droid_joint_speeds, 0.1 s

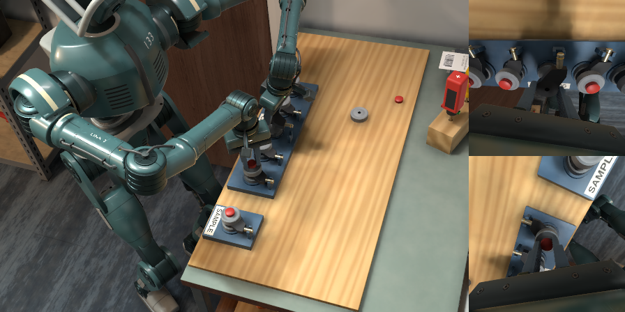R joints 84 -7 -100 88 -96 81 -53, 343 126 97, 0 0 -100, -52 -85 0, 23. L joints 81 74 -100 129 90 -84 64, 276 283 101, -26 -4 -97, 18 -98 -1, 40. Torso joints 366. Base. Camera 1189 -576 1390, -52 40 -75, 71 69 -12

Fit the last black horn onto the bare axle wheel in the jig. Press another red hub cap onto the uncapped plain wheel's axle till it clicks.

[-0.04, 0.00, -0.04, -0.02, -0.03, -0.03, -0.01, 1.00, -0.02, -0.02, -0.01, -0.02, -0.02, 0.02, 0.00, 0.73, -0.001, 0.000, 0.000, 0.00]
